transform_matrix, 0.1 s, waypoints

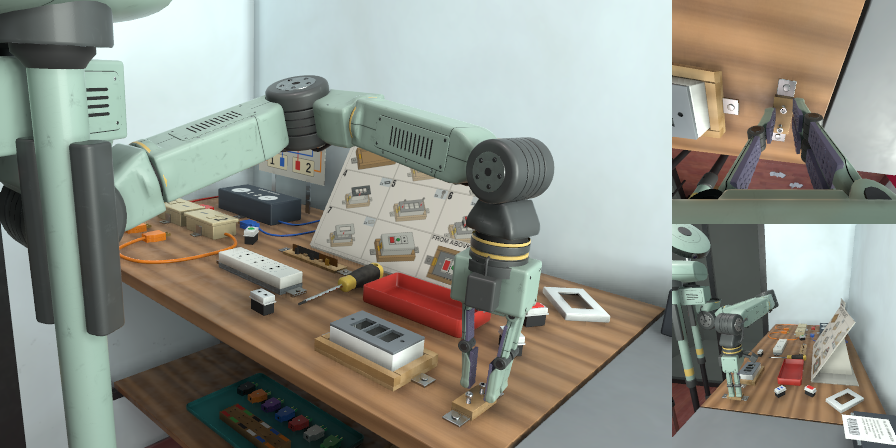R 356 -484 38, 0 0 -100, -25 -97 0, 21. Base. Camera -281 -521 384, 91 33 -27, 35 -94 4
matrix: 0.967 -0.254 -0.005 0.356 -0.254 -0.967 0.004 -0.484 -0.005 -0.003 -1.000 0.038; gripper: 0.021
base: 0.000 0.000 0.000

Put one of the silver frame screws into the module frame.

matrix: 0.964 -0.264 0.002 0.356 -0.264 -0.964 0.002 -0.484 0.001 -0.003 -1.000 0.038; gripper: 0.007
